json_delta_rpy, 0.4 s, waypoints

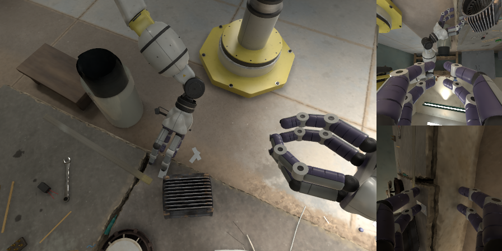R 847 77 151, 77 14 -63, -59 -24 -77, 113, tips 29 -69 234, 29 69 234, -29 69 234, -29 -71 235. L 700 390 600, 0 -93 -37, 100 0 0, 24, tips 29 25 234, 29 -25 234, -29 -25 234, -29 25 234. Camera 985 324 1072, -32 -26 -91, -64 77 1

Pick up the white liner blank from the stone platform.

{"right": {"position": {"x": -41.1, "y": -18.0, "z": 1.0}, "rotation": {"roll": 0.4, "pitch": -1.0, "yaw": 0.0}, "thumb": {"thumb_x": 0.0, "thumb_y": -0.5, "thumb_z": 0.0}, "index": {"index_x": 0.0, "index_y": 0.6, "index_z": -0.1}, "middle": {"middle_x": 0.0, "middle_y": 0.6, "middle_z": -0.1}, "ring": {"ring_x": 0.0, "ring_y": 7.9, "ring_z": -1.0}}, "left": {"position": {"x": 0.1, "y": 0.0, "z": -0.1}, "thumb": {"thumb_x": 0.0, "thumb_y": 0.1, "thumb_z": 0.0}, "index": {"index_x": 0.0, "index_y": 0.3, "index_z": 0.0}, "middle": {"middle_x": 0.0, "middle_y": 0.3, "middle_z": -0.1}, "ring": {"ring_x": 0.0, "ring_y": 0.5, "ring_z": -0.1}}}
